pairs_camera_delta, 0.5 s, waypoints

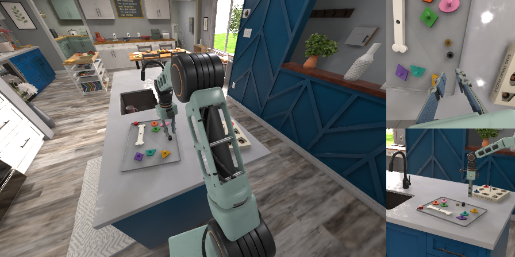R -135 19 764, 0 75 66, 80 -39 45, 30. Base. Head -16 41. Camera 629, 0 -76 -65

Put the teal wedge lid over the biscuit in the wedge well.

position x=-120 y=+81 z=-24 rotation rx=-0.2 ry=-0.2 rz=+0.1 | base forward=+0 left=+0 turn_left=+0.0
